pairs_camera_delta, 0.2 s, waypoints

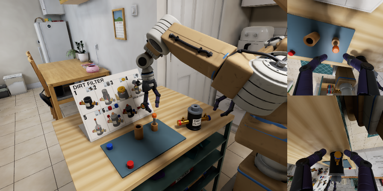R 420 88 892, -53 81 25, 21 41 -89, 47, tips 0 -32 146, 0 32 147. L 49 59 802, 18 93 31, 63 -35 69, 42, tips 0 29 146, 0 -29 147. Base. Camera 1362, -4 -90 -43

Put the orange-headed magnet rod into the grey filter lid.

R: position x=-1 y=+0 z=+0 rotation rx=+0.2 ry=+0.2 rz=+0.0 grip=-1 thumb thumb_x=+0 thumb_y=+0 thumb_z=-1 | L: position x=+2 y=+0 z=+1 rotation rx=+0.0 ry=-0.1 rz=-0.2 grip=+1 thumb thumb_x=+0 thumb_y=+0 thumb_z=+0 index index_x=+0 index_y=+0 index_z=+0 | base forward=+1 left=+0 turn_left=-0.1
